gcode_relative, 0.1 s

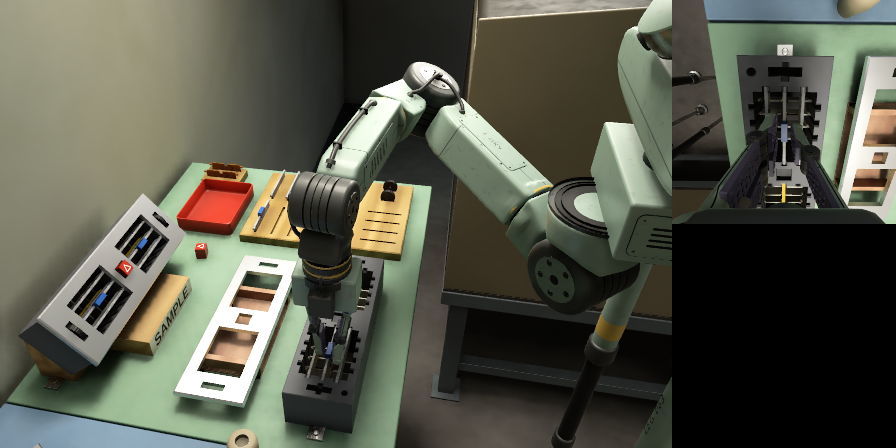R 563 125 67, 0 0 -100, 100 1 0, 15. Base. Camera 428 666 706, 18 -78 -61, -98 -21 -2

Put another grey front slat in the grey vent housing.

G91 G1 X0.8 Y-2.8 Z5.2
